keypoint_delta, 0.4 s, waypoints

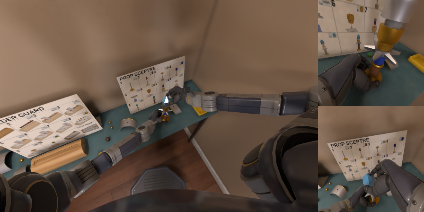R 44 552 390, -69 73 -3, -5 0 100, 20, tips 16 22 124, 14 68 126, 7 45 63, -10 43 56, -22 42 51. L 34 757 386, 68 69 23, 31 1 -95, 29, tips 21 -16 125, 17 -76 125, 6 -45 63, -10 -43 56, -22 -42 51. Base. Camera 1572, 0 84 54, 100 0 0

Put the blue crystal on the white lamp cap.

R500505501500500515501500486t500511498i502489498m500500500r500500500l500500500 L501511499492504513501505484t495484498i499511499m500500500r500500500l501501500 B500500500
